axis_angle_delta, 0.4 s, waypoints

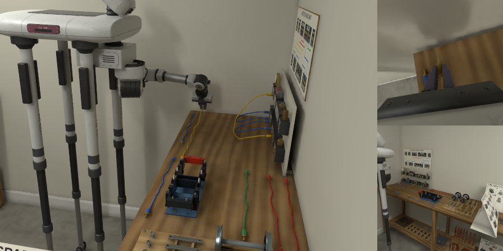R 520 467 57, 3 58 -81, 100 -5 0, 12. Base. Camera 740 -1475 717, -14 92 -37, 98 17 4

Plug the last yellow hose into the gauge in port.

position: 11.3 3.0 10.4; rotation: 0.01 0.01 -1.00 24.1; gripper: 0.0
base: 0.0 0.0 0.0
